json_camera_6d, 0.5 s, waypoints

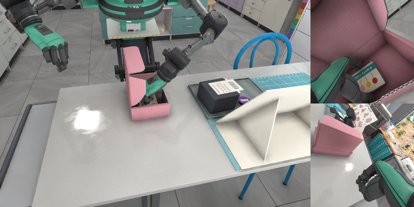R -303 -118 638, -3 80 60, 89 29 -35, 0, tips 14 41 119, 24 47 124, 5 47 124, -10 42 58, -22 41 52. L -29 -3 794, -2 75 66, 98 -12 17, 70, tips 16 -3 124, 23 -88 125, 7 -88 125, -10 -43 56, -22 -41 51. Base. Camera 1284, 2 -76 -65
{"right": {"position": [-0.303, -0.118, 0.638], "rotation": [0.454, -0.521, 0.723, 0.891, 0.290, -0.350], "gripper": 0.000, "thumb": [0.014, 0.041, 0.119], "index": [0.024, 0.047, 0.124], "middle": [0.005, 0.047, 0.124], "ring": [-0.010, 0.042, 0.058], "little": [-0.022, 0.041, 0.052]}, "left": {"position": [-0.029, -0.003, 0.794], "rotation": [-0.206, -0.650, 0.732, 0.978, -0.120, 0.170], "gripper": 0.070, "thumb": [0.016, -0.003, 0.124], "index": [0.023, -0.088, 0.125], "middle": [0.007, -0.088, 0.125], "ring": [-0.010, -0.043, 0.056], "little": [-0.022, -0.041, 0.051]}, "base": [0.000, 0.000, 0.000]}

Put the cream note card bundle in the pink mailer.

{"right": {"position": [-0.303, -0.117, 0.638], "rotation": [0.454, -0.521, 0.723, 0.890, 0.291, -0.350], "gripper": 0.000, "thumb": [0.015, 0.051, 0.114], "index": [0.022, 0.043, 0.122], "middle": [0.004, 0.042, 0.121], "ring": [-0.010, 0.043, 0.055], "little": [-0.022, 0.043, 0.050]}, "left": {"position": [-0.028, -0.002, 0.795], "rotation": [-0.207, -0.651, 0.731, 0.978, -0.121, 0.169], "gripper": 0.081, "thumb": [0.016, 0.003, 0.124], "index": [0.023, -0.095, 0.125], "middle": [0.007, -0.096, 0.125], "ring": [-0.010, -0.043, 0.059], "little": [-0.021, -0.039, 0.053]}, "base": [0.000, 0.000, 0.000]}
